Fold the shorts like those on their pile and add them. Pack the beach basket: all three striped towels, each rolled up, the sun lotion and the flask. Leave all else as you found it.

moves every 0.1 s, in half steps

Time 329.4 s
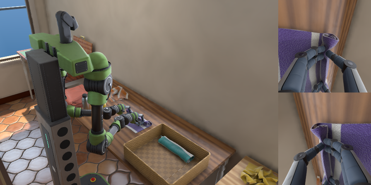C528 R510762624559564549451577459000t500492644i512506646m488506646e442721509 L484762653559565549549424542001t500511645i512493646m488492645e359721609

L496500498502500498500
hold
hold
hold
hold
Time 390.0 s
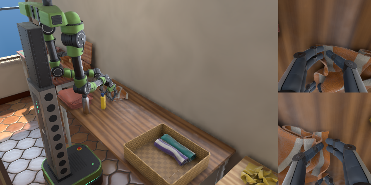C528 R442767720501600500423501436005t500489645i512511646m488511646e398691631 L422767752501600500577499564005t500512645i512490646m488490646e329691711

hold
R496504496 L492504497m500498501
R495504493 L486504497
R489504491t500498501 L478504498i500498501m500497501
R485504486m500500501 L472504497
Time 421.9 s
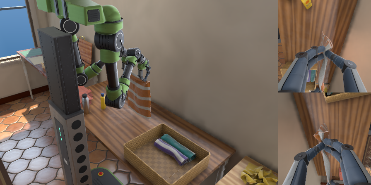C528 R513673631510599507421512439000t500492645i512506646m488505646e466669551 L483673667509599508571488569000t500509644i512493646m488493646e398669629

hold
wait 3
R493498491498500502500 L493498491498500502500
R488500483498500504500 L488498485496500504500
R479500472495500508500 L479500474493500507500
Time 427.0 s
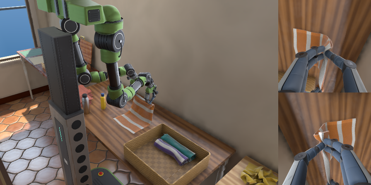C528 R525725636495600496420494440000t500493645i512506646m488505646e469669553 L494725672496600496573506568000t500509644i512493646m488493646e403669632

hold
L498498498
hold
hold
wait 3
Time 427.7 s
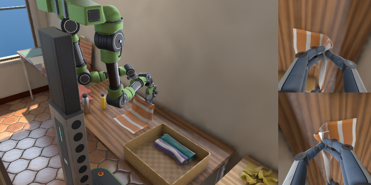C528 R525725636496600497420495440000t500493645i512506646m488505646e469669553 L495725672496600496573506568000t500509644i512493646m488493646e403669632

L498496498
hold
Re502508502 Le502508500
Re502514502 Le502514500
Re502522502 Le502522500
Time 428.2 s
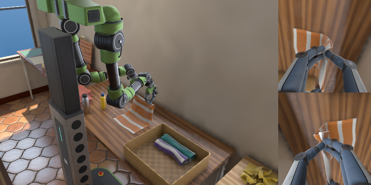C528 R525725636496600497420495440000t500493645i512506646m488505646e469670553 L494725672496600496573506568000t500509644i512493646m488493646e403670632

Re502526502 L500496500e502526500
Re502530504 Le504528502
R498496498e504534504 Le504534502
Re503538506 Le504538502
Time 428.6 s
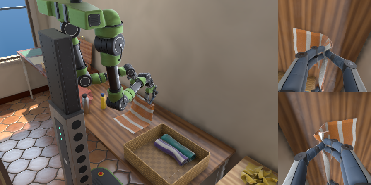C528 R525725636496600497420495440000t500493645i512506646m488505646e469674553 L495725672496600496573505568000t500509644i512493646m488493646e403674632

Re503542506 Le504542502
Re505546509 Le506546503
Re505550511 Le508550503
Re507552511 Le510552503
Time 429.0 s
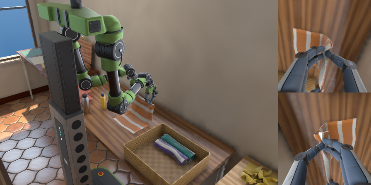C528 R525725636496600497420495440000t500493645i512506646m488505646e469681554 L495725672496600496573505568000t500509644i512493646m488493646e404681632

R500498500e507552513 Le512552505
Re509552513 Le512552505
Re508552515 Le514552505
Re508552515 Le515552506
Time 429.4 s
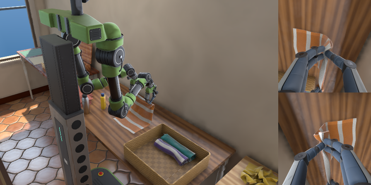C528 R525725636496600497420495440000t500493645i512506646m488505646e470690556 L495724672496600496573505568000t500509644i512493646m488493646e406690633

Re510552517 Le515552506
Re510552517 Le517552506
Re510552519 Le519552508
Re512552519 Le521552508
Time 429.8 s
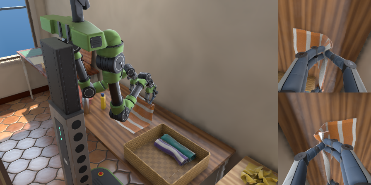C528 R525725636496600497420495440000t500493645i512506646m488505646e472699558 L495724672496600496573505568000t500509644i512493646m488493646e408698634

Re512552521 Le521552508
Re514550524 Le523550508
Re514550524 Le523550508
Re514548524 Le525548511
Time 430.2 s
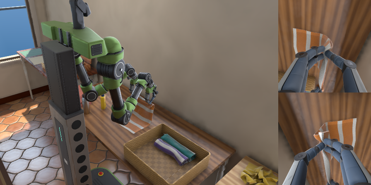C528 R525725636496600497420495440000t500493645i512506646m488505646e474707561 L495724672496600496573505568000t500509644i512493646m488493646e412707635

Re515548526 Le525548511
R498500498e515546526 L498500500e527546511
Re514540524 Le523540508
Re512532519 Le519532508
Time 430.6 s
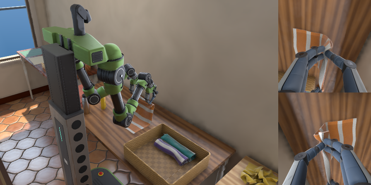C528 R525725636496600497420495440000t500493645i512506646m488505646e476715565 L495725672496600496573505568000t500509644i512493646m488493646e416714637

Re508524515 Le515524506
Re507518513 Le514520505
L498500498
Re505510509 Le508512503
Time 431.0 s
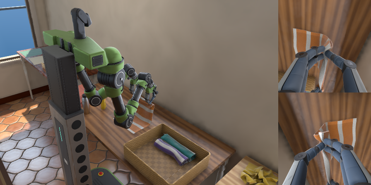C528 R525725636496600497420495440000t500493645i512506646m488505646e477718567 L495725672496600496573505568000t500509644i512493646m488493646e418718637

hold
hold
hold
hold
R504506502 L504506502500500498500
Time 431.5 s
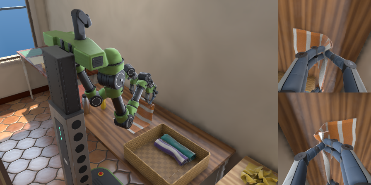C528 R525725636496600497420495440000t500493645i512506646m488505646e477719568 L495725672496600496573506568000t500509644i512493646m488493646e418719638

R510514505500498498500 L510512505
R517522510 L517522510502502498500
R525530513502498496500 L525530515502504498500
R528534517502498496500 L528534517502504496500
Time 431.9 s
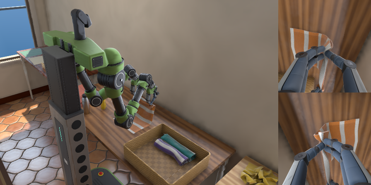C528 R527728638497600497421495439000t500493645i512506646m488505646e478719567 L497728674497600497574505567000t500509644i512493646m488493646e419718638

R530536517502496496500 L530536519502504496500
R528536519502496496500 L528536519502504496500
R528536519502496496500 L528538519504504496500
R528536519502496496500 L528538519
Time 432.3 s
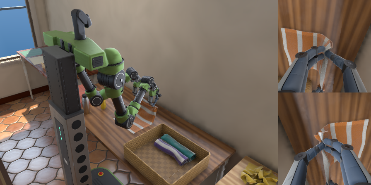C528 R532734641498600498422498437000t500493645i512506646m488505646e478719567 L502734677498600498575503566000t500509644i512493646m488493646e419718638

R528538519504496496500 L528538519505502494500
R528538519505496494500 L528538519505502494500
R526538521507498493500 L526538521505504492500
R526538521507498491500 L526538523507502489500
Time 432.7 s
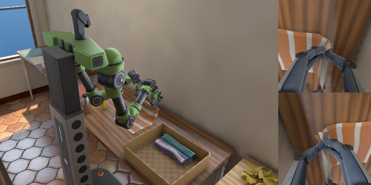C528 R537740645501600500423501436000t500493645i512506646m488505646e479719567 L507740681500600501576499565000t500509644i512493646m488493646e420718639

R528540523509500489500 L528540525509502487500
R528542523511500487500 L528542523512500485500
R528540523514500485500 L526540523514500485500
R522538518514500483500 L522538518514500485500
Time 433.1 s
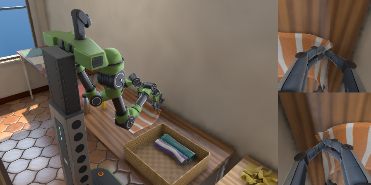C528 R542747649507600506424509436000t500493645i512506646m488505646e478719566 L512747685507600506576490564000t500509644i512493646m488494646e418719638

R517536514514500483500 L517534514514500483500
R509532509516500482500 L511530507516500480500
R506528505518500478500 L506528505518500478500
R502526502521500476500 L502526502521500476500
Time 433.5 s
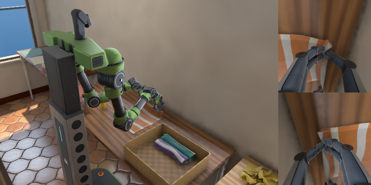C528 R545753651517598514425522437000t500493645i512506646m488505646e475720562 L515752687517597514575478563000t500509644i512493646m488494646e413720636

R502524500521500474500 L500524502521500476500
R500522500521500474500 L500522500521500474500
R500520498521500474500 L500520500521500474500
R498518498521500474500 L498520498521500474500
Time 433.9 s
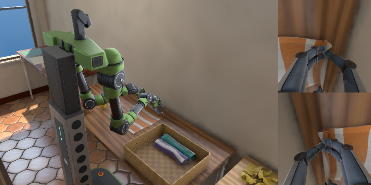C528 R546756652529593523429537440000t500493645i512506646m488505646e470722555 L515756688529593524571463560000t500509644i512493646m488494646e406722633

R496518498521500474500 L496518498521500474500
R494516495521500476500 L494516495521500474500
R493516493523500476500 L493516493521500474500
R491514491523500476500 L491516491521500474500
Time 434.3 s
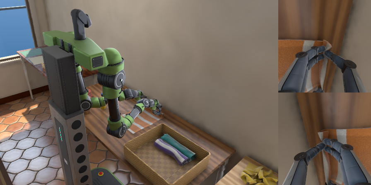C528 R546759651543583535436555447000t500492645i512506646m488505646e466723548 L515759688543583536563444554000t500509644i512493646m488494646e398723630

R489514491521500474500 L489514491523500474500
R487514491521500474500 L487514489523500476500
R485514488521498474500 L485512488521500476500
R483512486521498474500 L483510486521502476500
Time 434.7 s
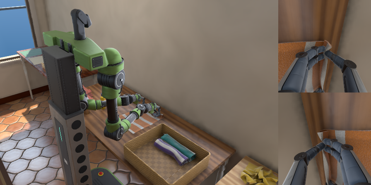C528 R544761650554572544445570454000t500493645i512505646m488505646e463723543 L514761686553572545555430546000t500509644i512494646m488494646e392723628

R481510486521498476500 L483510486521502476500
R483506488518500478500 L485506486518502478500
R485502492516500484500 L489502487514500481500
R490500495509500489500 L493500491509500487500
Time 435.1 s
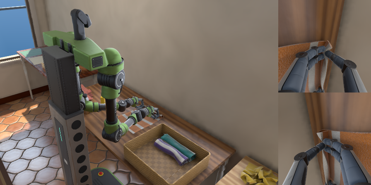C528 R542763648562560551454580462000t500493645i512505646m488505646e461723539 L511762685561560551546420539000t500509644i512494646m488494646e388723627

Li500517491
hold
hold
hold
R498502498 L496502498500500502500
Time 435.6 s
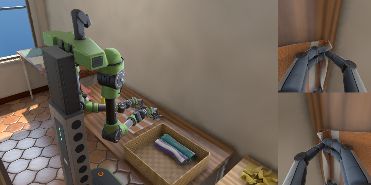C528 R541763648563558552456582463000t500493645i512505646m488505646e460723538 L511762684563557553543418537000t500509644i512494646m488494646e388723626

R496504498498500502500 L496504498498500504500
R494506495498500504500 L493506493
R491504493 L491504493498500504500
R489502491498500504500 L489502491
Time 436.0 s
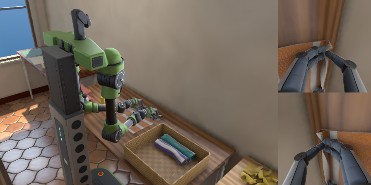C528 R541764648562559551455581462000t500493645i512505646m488505646e460723538 L510763684562559552545419538000t500509644i512494646m488494646e387723626

R487500489 L489500491498500502500
L491498493
R494498495 L494498495
hold
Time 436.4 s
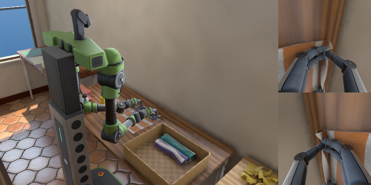C528 R539764646562560551454580462000t500493645i512505646m488505646e460723536 L509764682562560551546420539000t500509644i512494646m488494646e386723626

hold
R498498498493500509500t500523487 L496498498493500509500t500479489
R496498496484500518500t500516491i500489494m500488494 L494498497486500519500t500485492i500511494m500511494
R494496495479500526500t500503497i500500498m500500498 L494496497479500526500t500497498i500500498m500500498
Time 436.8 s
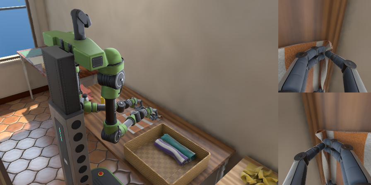C528 R539764646560562550452578460000t500492645i512505646m488505646e460723536 L509764682560562550547422540000t500509644i512494646m488494646e386723626

R494494495477500528500t500493500i500509500m500509500 L494494495477500528500t500506501i500492501m500492501
R494494497477498528500t500491501i500510501m500510500 L496494496475500528500t500508502i500492501m500492501
R494496497475498528500t500491502i500510502m500510501 L495496493475500528500t500508502i500492501m500492501
R492496497475498530500t500496501i500504501m500504501 L497498494475502530500t500504501i500497500m500496500
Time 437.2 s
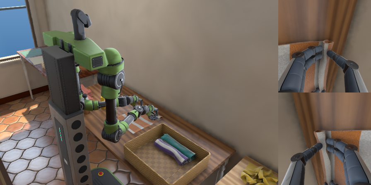C528 R539764645548578540440562450013t500485645i512515647m488514646e460723539 L508763682548578540559437551013t500516645i512485647m488486647e388723626

R492498497477498528500 L497498492477502528500t500501500m500499500
R492498497484498520500i500499500 L497498494484502520500t500499500m500501500
hold
hold
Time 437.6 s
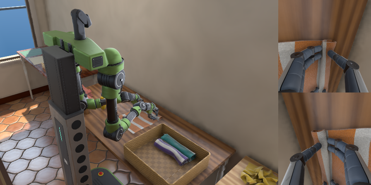C528 R537764645538587531433549444015t500483646i512515647m488516647e462723542 L507764681538587532567451556015t500516646i512484646m488485646e392723628

L498498498
hold
hold
hold
R498500498491500509500t500492500i500508500m500508500 L498500498491500509500t500509500i500492500m500492500
